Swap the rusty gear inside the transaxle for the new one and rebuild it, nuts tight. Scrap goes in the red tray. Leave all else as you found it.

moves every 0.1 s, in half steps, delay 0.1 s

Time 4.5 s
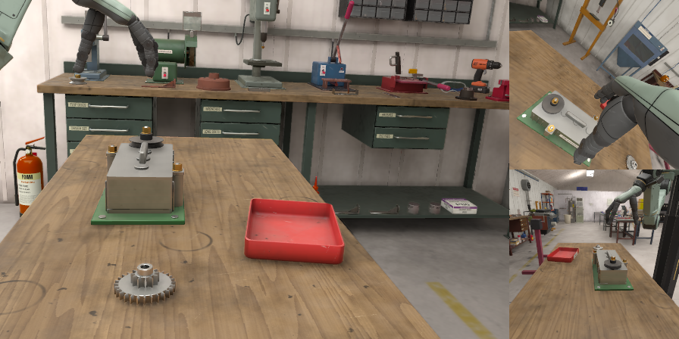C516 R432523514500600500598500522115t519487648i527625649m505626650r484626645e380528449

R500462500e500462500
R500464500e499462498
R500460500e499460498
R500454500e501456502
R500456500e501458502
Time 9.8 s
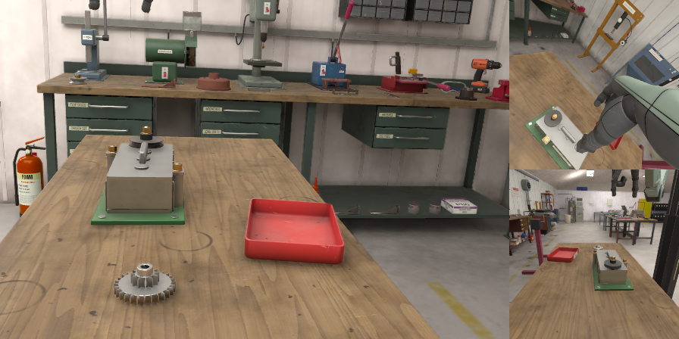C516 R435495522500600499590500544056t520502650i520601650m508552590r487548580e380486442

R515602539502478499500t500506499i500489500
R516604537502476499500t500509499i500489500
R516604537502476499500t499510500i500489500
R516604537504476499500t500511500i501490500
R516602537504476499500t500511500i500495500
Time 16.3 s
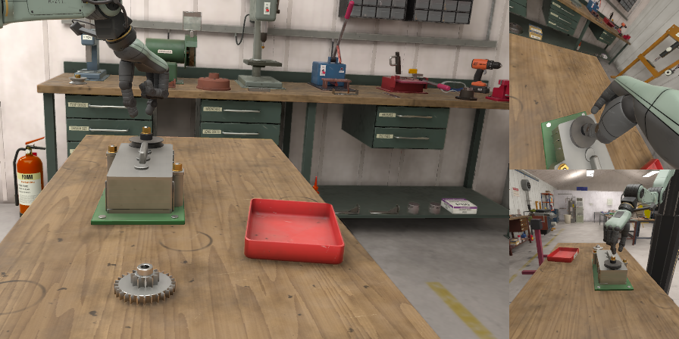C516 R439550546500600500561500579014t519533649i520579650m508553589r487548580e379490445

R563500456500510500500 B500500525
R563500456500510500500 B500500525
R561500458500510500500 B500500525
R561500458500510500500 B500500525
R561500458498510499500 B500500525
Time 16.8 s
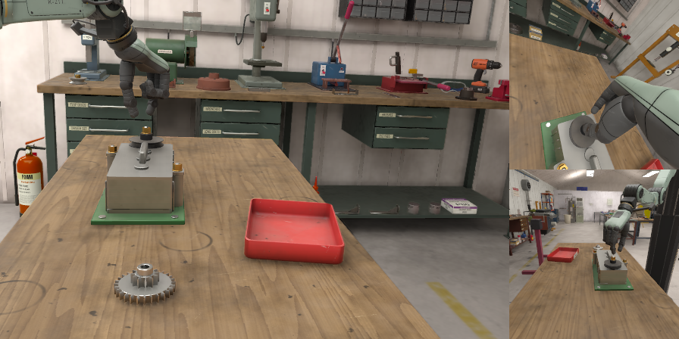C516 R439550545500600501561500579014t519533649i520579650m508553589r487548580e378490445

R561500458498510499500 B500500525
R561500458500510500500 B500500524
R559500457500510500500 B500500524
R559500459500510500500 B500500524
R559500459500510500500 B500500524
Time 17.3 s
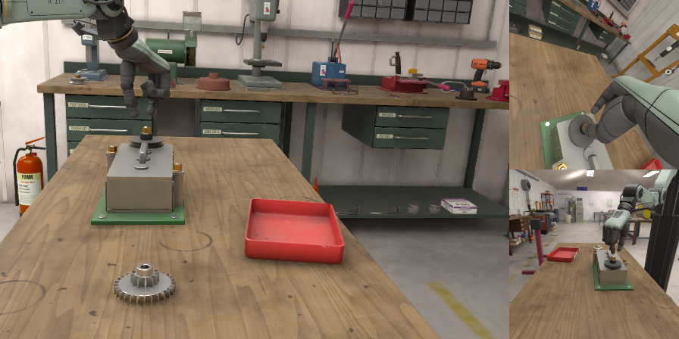C516 R440550545500600500561500579014t519533649i520579650m508553589r487548580e378490446

R559500459499510498500 B500500523
R557500460499510498500 B500500523
R556500462500510500500 B500500522
R556500462500510500500 B500500522
R556500462500510500500 B500500522
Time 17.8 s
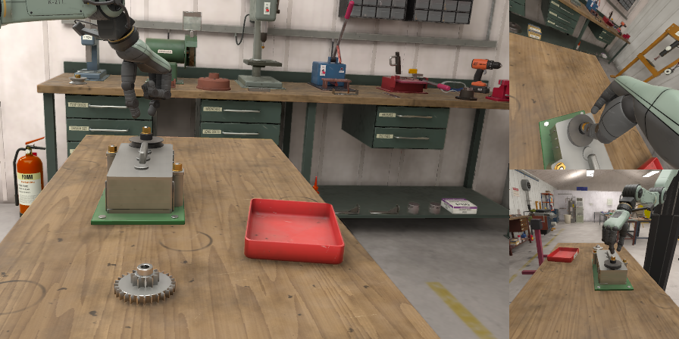C516 R441550544500600500562500579014t519533649i520579650m508553589r487548580e377490446

R552500463500510500500 B500500522
R552498463499508498500 B500500521
R552498463499508498500 B500500520
R552500463500508500500 B500500520
R551500465500510500500 B500500520
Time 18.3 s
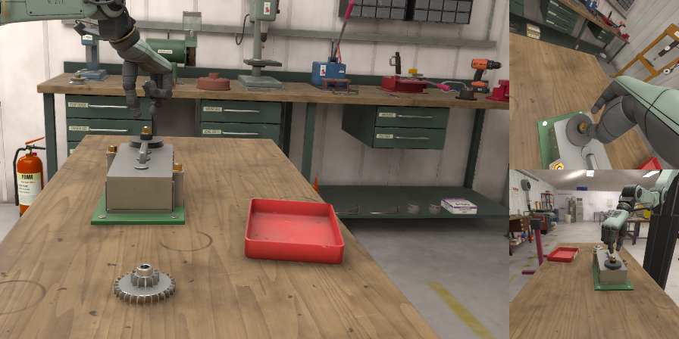C516 R442550544500600500562500578014t519533649i520579650m508553589r487548580e377490446

R547500467500508500500 B500500519
R547500467500508500500 B500500518
R547500467500508500500 B500500518
R545498469499508498500 B500500517
R544500470499508498500 B500500516
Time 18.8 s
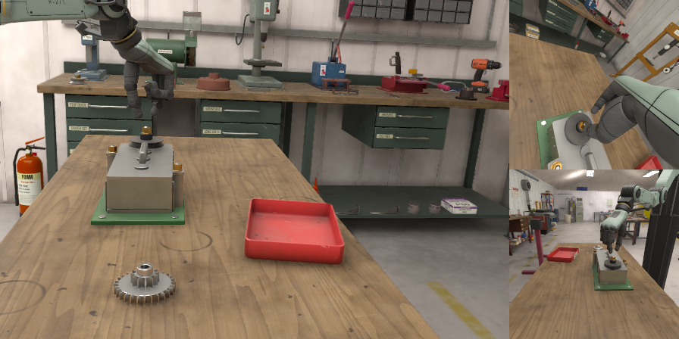C516 R442550543500600501563500578014t519533649i520579650m508553589r487548580e377490447

R542500472500508500500 B500500516
R540500472498506501500 B500500516
R536498474500506500500 B500500515
R536500474500506500500 B500500514
R536500474500506500500 B500500513
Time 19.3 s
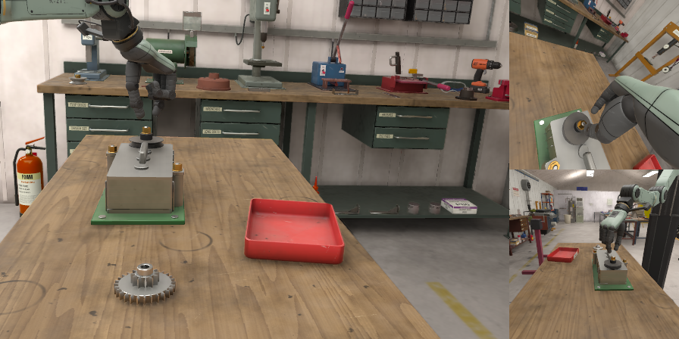C516 R444550542500600500563500577014t519533649i520579650m508553589r487548580e377489447

R535498476500506500500 B500500513
R533500477500506500500 B500500512
R531500477499506498500 B500500511
R530500479 B500500510
R526500481500504500500 B500500510
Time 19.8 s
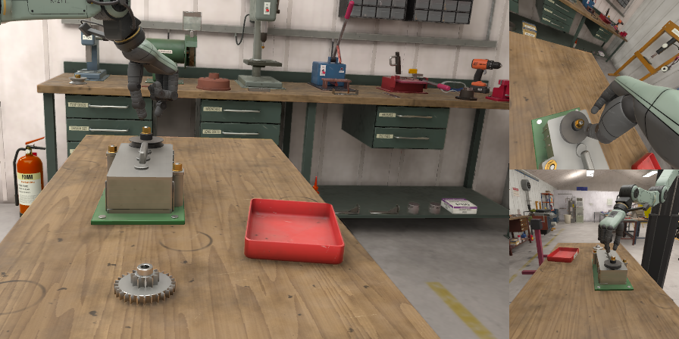C516 R445550541500600500564500577014t519533649i520579650m508553589r487548580e377489447

R524500483500504500500 B500500509
R522500484500504500500 B500500508
R521500484500504500500 B500500507
R521500484500504500500 B500500507
R519500487 B500500506
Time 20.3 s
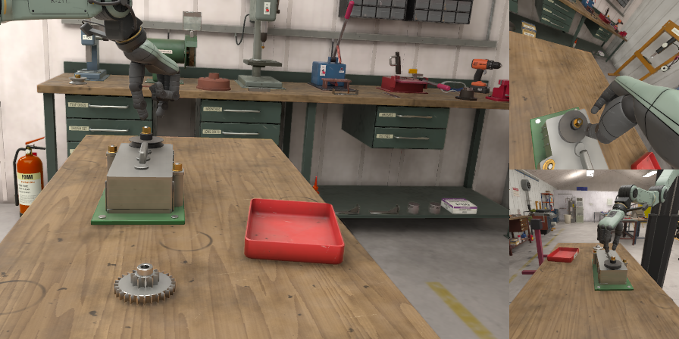C516 R446550541500600500564500577014t519533649i520579650m508553589r487548580e377488447

R516498489500502500500 B500500505
R514500490500504500500 B500500504
R512500491 B500500504
R509500494
R507500494 B500500502
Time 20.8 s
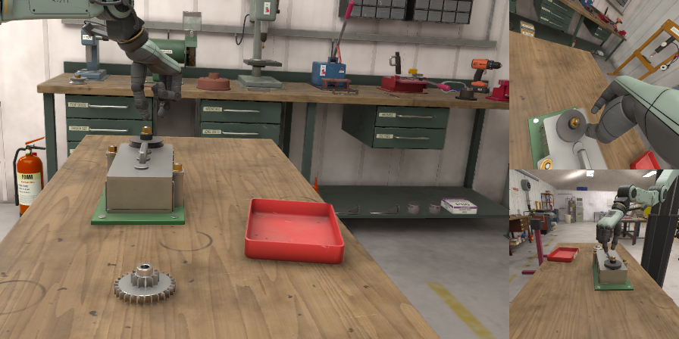C516 R447550540500600500565500576014t519533649i520579650m508553589r487548580e377488447

R509500494500502500500
R486500508500498500500
R470500519
R475500513 B502500500
R490498503500498500500 B503500500
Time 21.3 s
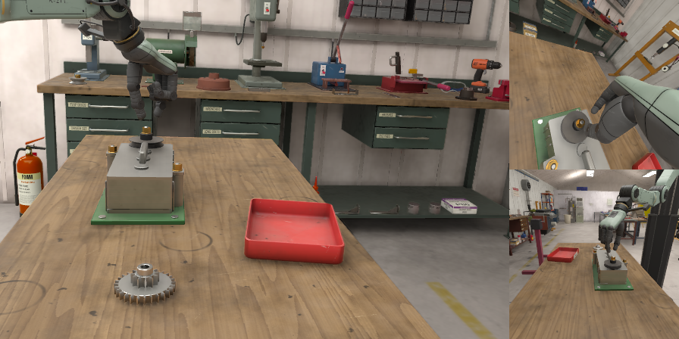C516 R444550542500600500564500577014t519533649i520579650m508553589r487548580e376488447

R498500494 B504500500
R501502489 B504500500
R499500488 B505500500
R497498488 B506500499
R496500486 B508500500
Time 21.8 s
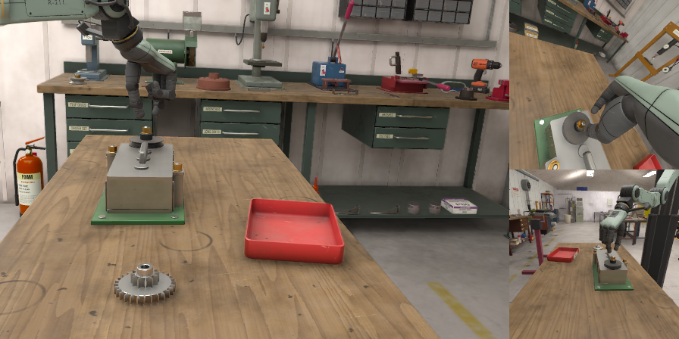C516 R443550542500600501563500578014t519533649i520579650m508553589r487548580e375490448

R498500486 B508500500
R498502486 B509500500
R497502482 B510500500
R496500478 B511500500
R496498478 B511500500
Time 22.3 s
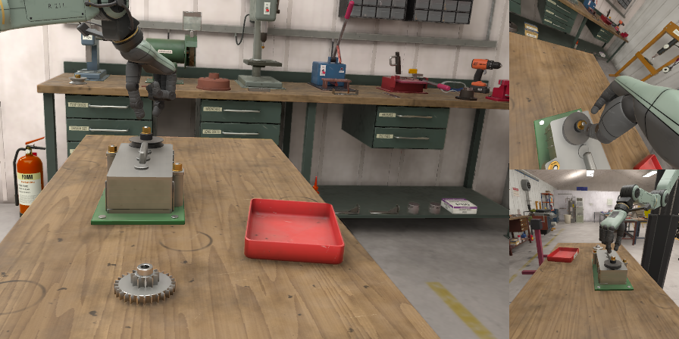C516 R444550543500600501563500578014t519533649i520579650m508553589r487548580e374494449

R496500478 B511500500
R496500476 B512500500
R495502474 B513500500
R495502474 B514500500
R495500474 B514500500
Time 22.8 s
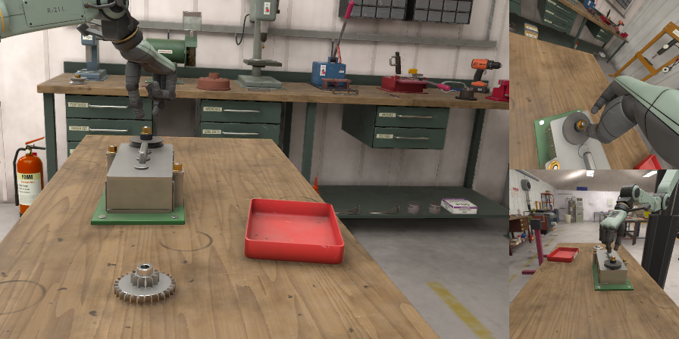C516 R443550542500600501563499578014t519533649i520579650m508553589r487548580e373499450

R495500472 B515500500
R496500470 B515500500
R496500470 B516500500
R494500471 B516500500
R494500469 B516500500
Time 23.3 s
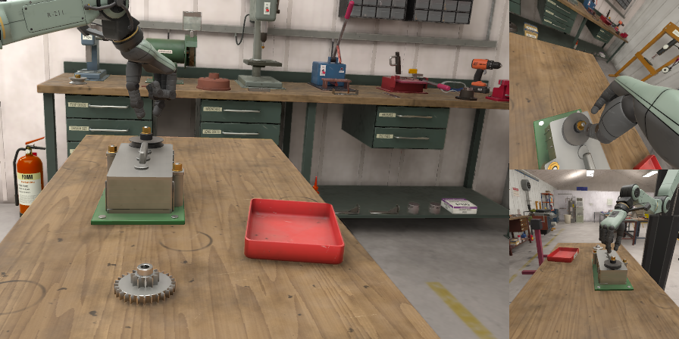C516 R444550543500600501563499578014t519533649i520579650m508553589r487548580e371503452

R494500469 B516500500
R495500468 B517500500
R495500468 B517500500
R494502469 B517500500
R494500469 B517500500
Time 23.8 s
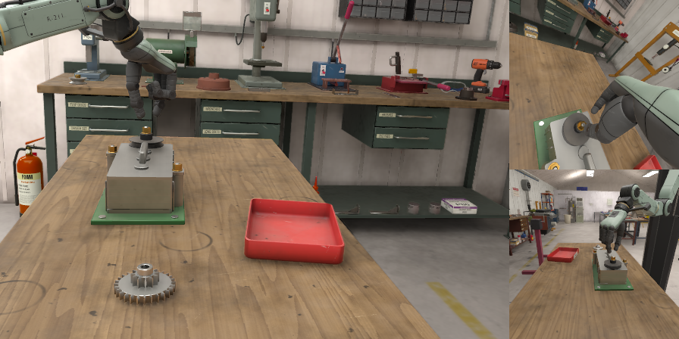C516 R444550543500600501563499578014t519533649i520579650m508553589r487548580e370507455

R495500466 B518500500
R495500466 B517500500
R494502469 B517500500
R494500469 B517500500
R495500466 B517500500
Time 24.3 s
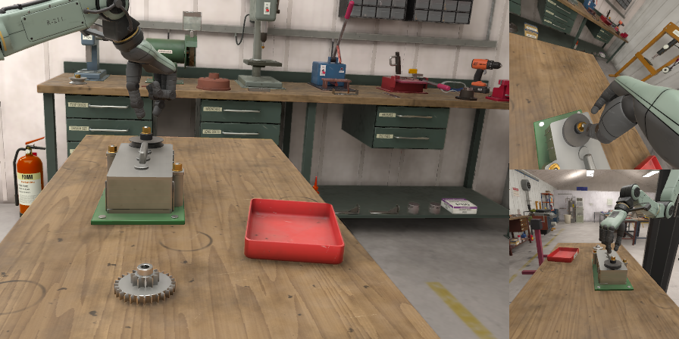C516 R444550543500600501563499578014t519533649i520579650m508553589r487548580e368511458

R495500468 B516500500
R494500469 B516500500
R494498471 B516500500
R496500470 B516500500
R497502472 B515500500
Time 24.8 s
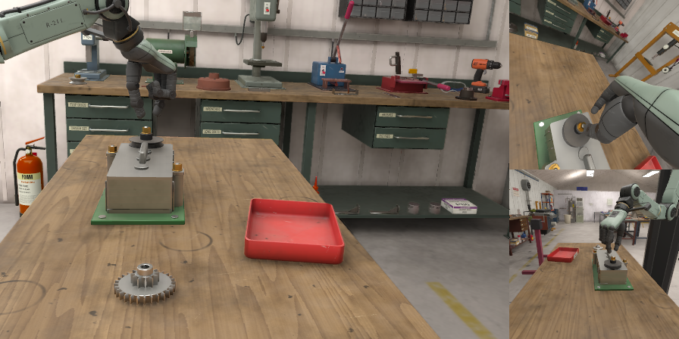C516 R444550544500600501563499578014t519533649i520579650m508553589r487548580e366513461

R495500472 B515500500
R495500472 B514500500
R495500474 B514500500
R496500476 B513500500
R496500476 B512500500
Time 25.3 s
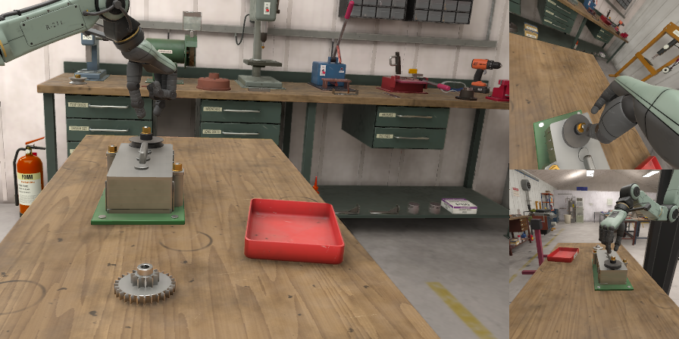C516 R444550544500600501563499578014t519533649i520579650m508553589r487548580e364515465

R496500478 B511500500
R496500478 B511500500
R497500480 B511500500
R497500482 B510500500
R498500484 B509500500
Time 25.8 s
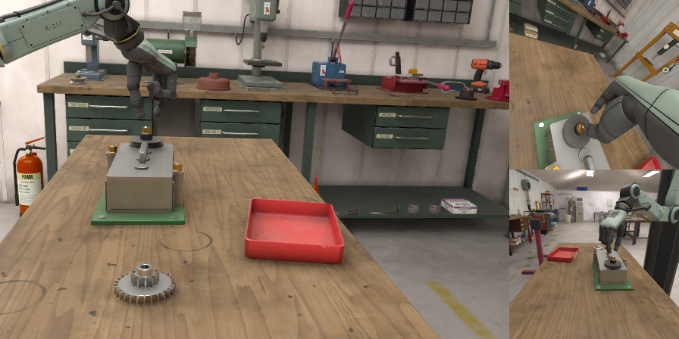C516 R444550544500600501563500578014t519533649i520579650m508553589r487548580e362516468

R498500484 B508500500
R498500484 B507500500
R497500488 B506500500
R497500490 B505500500
R498500492 B504500500
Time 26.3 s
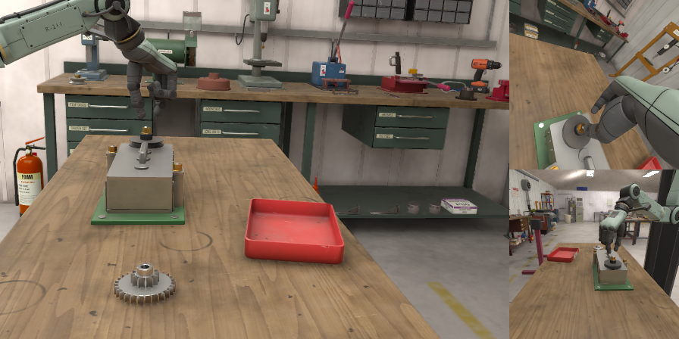C516 R444550544500600501563500578014t519533649i520579650m508553589r487548580e361517470

R498498494 B503500500
R500498494 B502500500
B502500500
hold
hold
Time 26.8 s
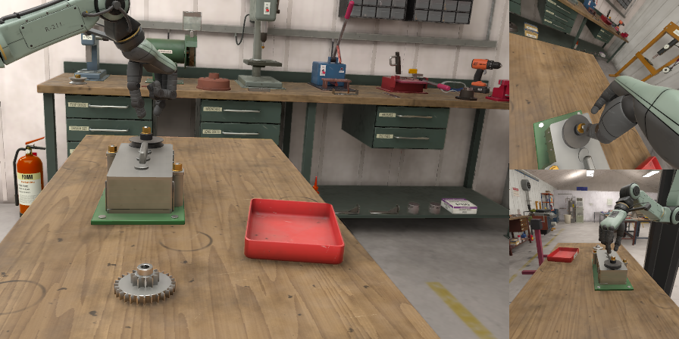C516 R444550544500600500563500578014t519533649i520579650m508553589r487548580e361517471

hold
hold
R499500498500508500500
R499500498500516500500
R498502499500524500500
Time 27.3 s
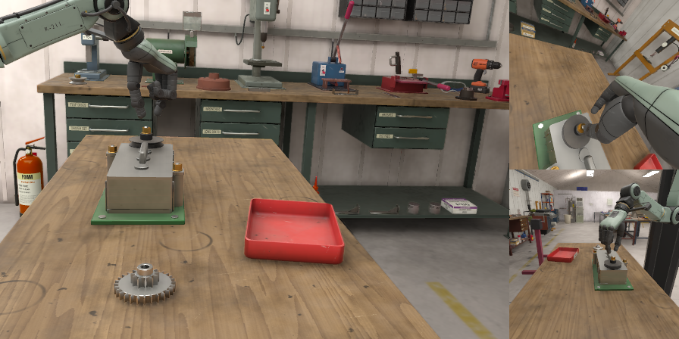C516 R444550544500600500566500575014t519533649i520579650m508553589r487548580e361517471

R498502499500532500500
R498502499500536500500
R498502499500538500500
R498502499500536500500
R498502499498536501500
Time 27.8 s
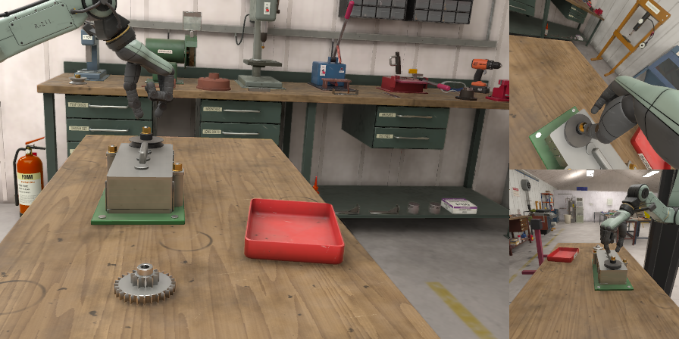C516 R443551544500600501586500550014t519533649i520579650m508553589r487548580e357518470

R499502496498536499500
R499502498499536498500
R498502499500536500500
R499502498500536500500
R499502498498536501500
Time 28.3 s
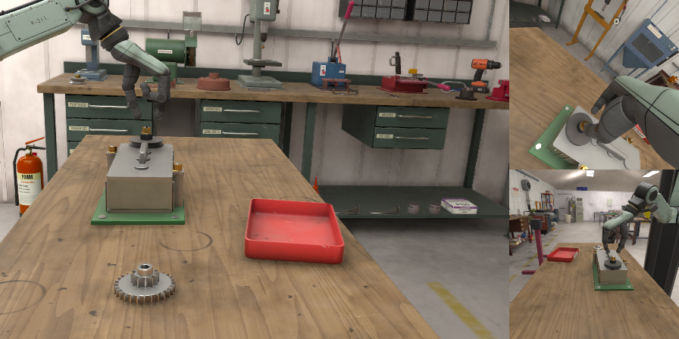C516 R443551543500600501598500518014t519533649i520579650m508553589r487548580e357518473

R498504499498536501500
R498502499500536500500
R497504497500536500500
R499504496498536501500
R499504498498536501500
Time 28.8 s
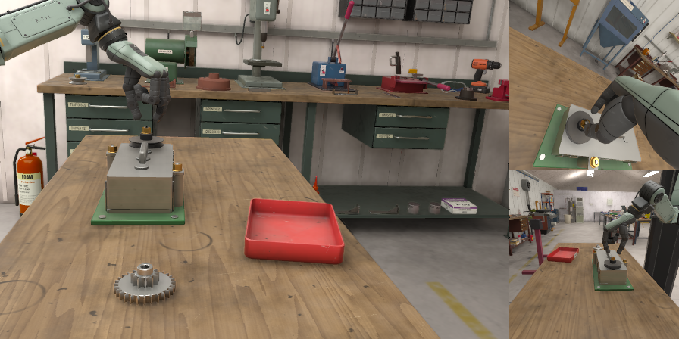C516 R443552542500600501599500483014t519533649i520579650m508553589r487548580e358517478

R499506498500534500500
R498512499500530500500
R498518501498518501500
R500522500
R500522500
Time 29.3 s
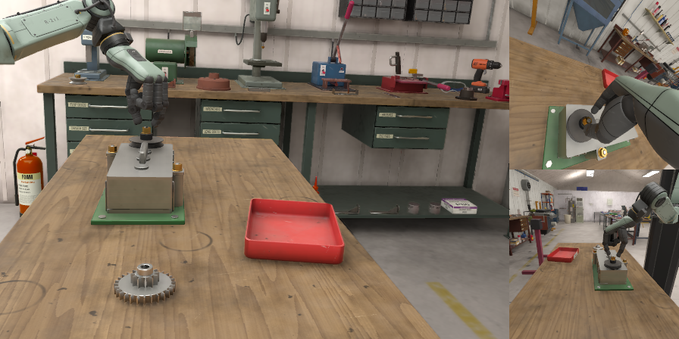C516 R442556542500600500591500459014t519533649i520579650m508553589r487548580e361515483

R499520498
R500512500
hold
hold
hold
R500500500500498500500t500504500i500498500
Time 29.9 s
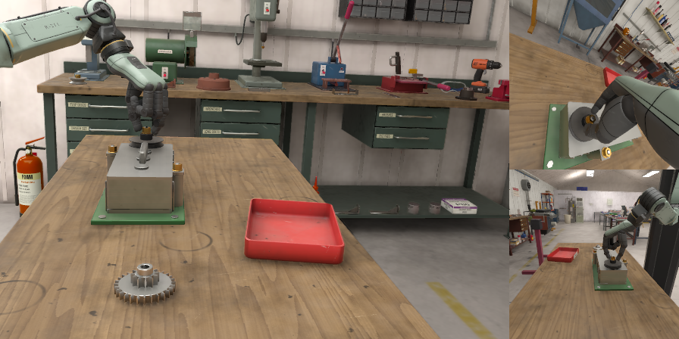C516 R442559542500600500591500459014t519533649i520579650m508553589r487548580e361515483

R500500500502496499500t500505500i500496500
R500500500502494499500t500505500
R499500498500494500500t500504500i501496500
R499500498500494500500t500504500i501496500
R500500500500494500500t500504500
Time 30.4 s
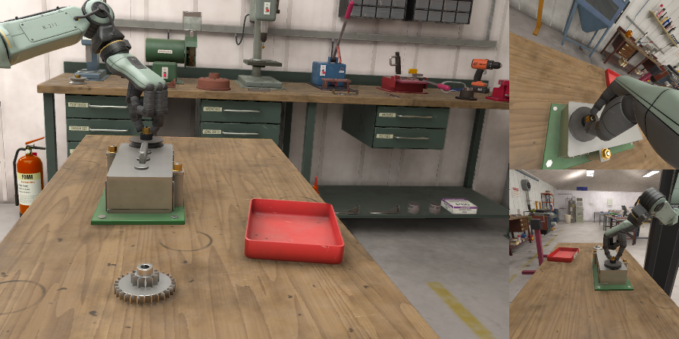C516 R442559542500600500593500463006t520539649i521574650m508553589r487548580e360515482

R500500500500490500500t500499500i500496500
R500500500500486500500i500498500
R500500500500480500500t501508498i501493498m500500499r500500499
R500500500500474500500t501518495i502485495m500500496r500500496
R500500500500470500500t502524492i504479492
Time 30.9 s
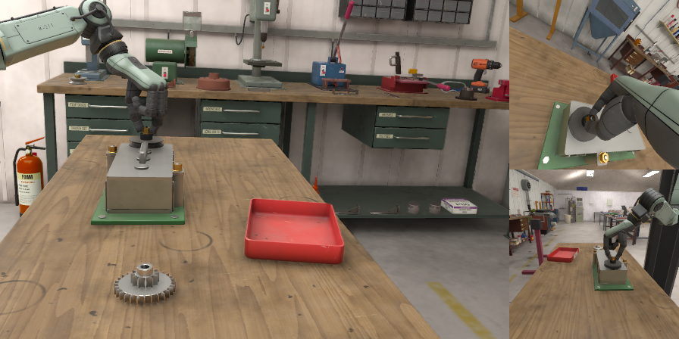C516 R442559542500600500597500477003t520540649i521571650m508553589r487548579e359516479

R500500500500470500500m500500496r500500496
R500500500502474499500i504479491m500500496r500500497
R501500502502478499500m500500496r500500497
Rm500500496r500500497
R500498500500496500500i502480492m500500496r500501497
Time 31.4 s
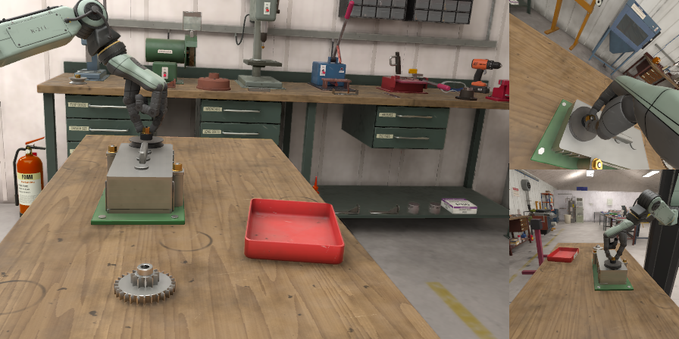C516 R442559542500600500600500500001t520541648i523570649m508553582r487548573e356518474

hold
Rt503522492m500500497r500501497
hold
Rm500501498r500501498
hold
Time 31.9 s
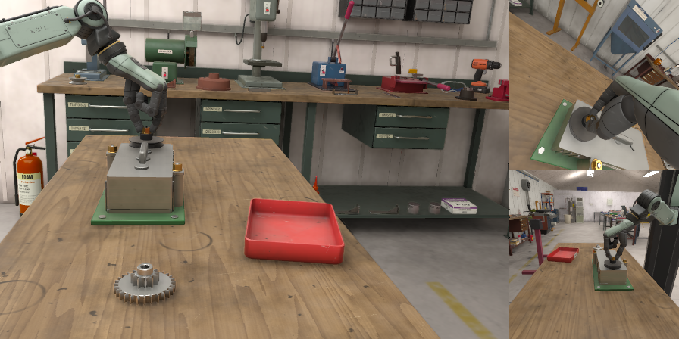C516 R442559542500600500600500501002t519541648i521570649m508553577r487550569e356518474

Rm500501499r500502499
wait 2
R499498498500484500500t504520493i503483494
R499498498500468500500t504518494i503484495
R499498498500454500500t503517495i502485495
R500498500500444500500t502516495i502486495
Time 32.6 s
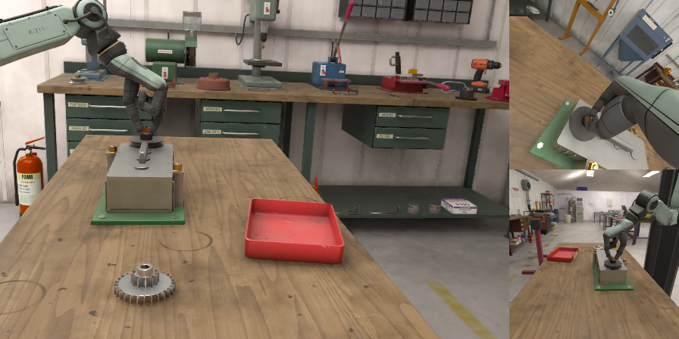C516 R442559542500600500599500517002t520541648i522571650m508554576r487552568e355518472

R502498499502440499500t502515495
R501498498502440499500
R499498498500442500500i502487496
R500498500500442500500t502514496
R502498499502440501500
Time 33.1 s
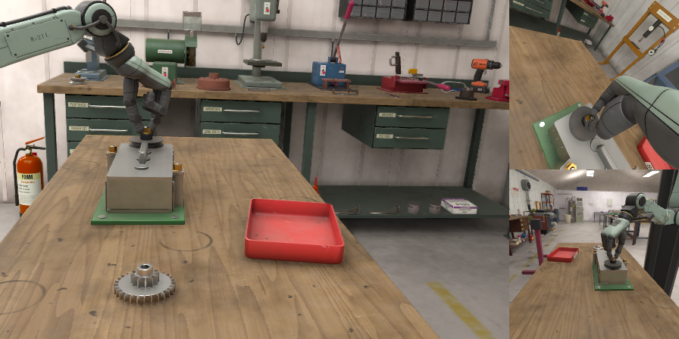C516 R442559542500600500575500567002t520542648i521571650m508554576r487552568e355519468

R501498498502438501500
R500498500500436500500
R500500500500434500500t501513496
R500500500501428502500
R500500500501424502500
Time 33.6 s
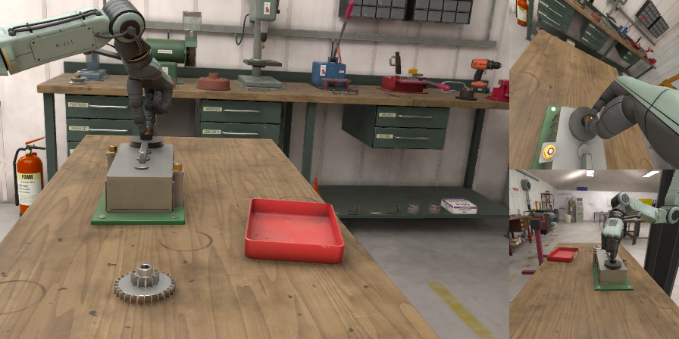C516 R442559542501600500523499597002t520541649i521571650m508554576r487552568e364517470

R502500499499420502500
R502500499498418501500
R500500500500416500500
R499498498499414502500
R500498500499412502500
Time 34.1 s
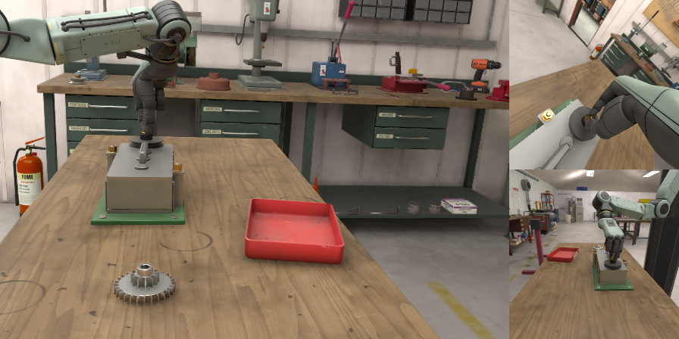C516 R442559542501600501449500586002t520542649i521572650m508554576r487552568e383509478

R500500500499420502500
R500498500498450501500
R500498500498482501500
hold
hold
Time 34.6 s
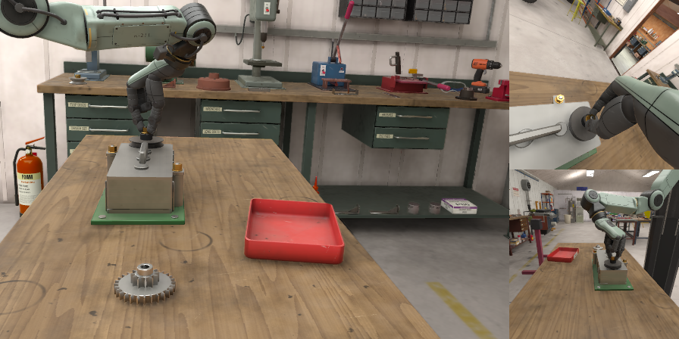C516 R442559542500600501415500553002t520542648i521572650m508554576r487552568e396499488

R499498498498504501500t501510497i502490497
R499498498500508500500t500503499i500496499
R499498498500516500500t500499500i500501500
R499498498500524500500
R500500500500548500500t501499500
